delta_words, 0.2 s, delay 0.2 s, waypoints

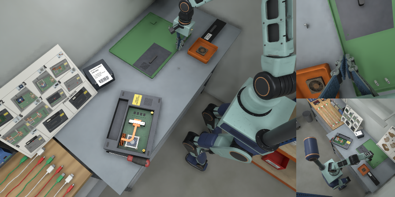R 184 859 769, 0 100 -1, -80 1 61, 2. Base. Camera 884, 0 89 45, 100 0 0

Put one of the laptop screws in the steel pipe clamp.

R right 34 down 1 away 46 cw 3 close 2 B500500501
